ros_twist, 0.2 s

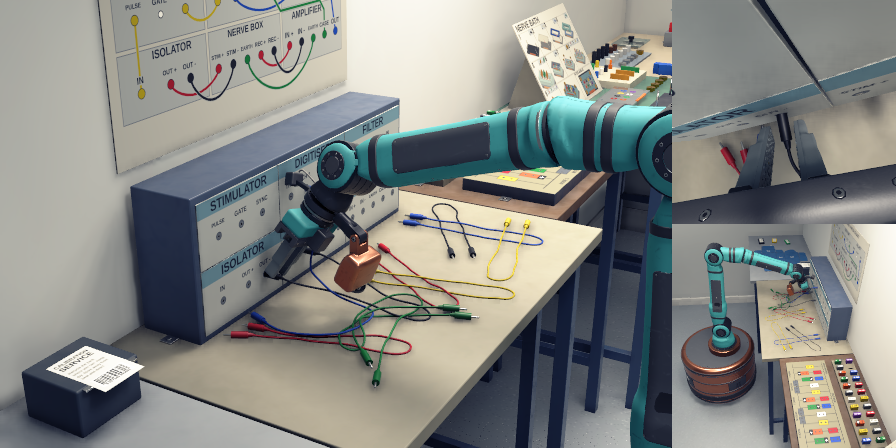R 708 182 72, 44 35 -83, 23 -93 -28, 22. Camera -421 1144 760, 66 -65 -38, -70 -71 -2

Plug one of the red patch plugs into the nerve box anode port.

twist: {linear: {x: -0.094, y: 0.028, z: 0.032}, angular: {x: -0.19, y: -0.02, z: 0.18}}
gripper: {position: 0.022}
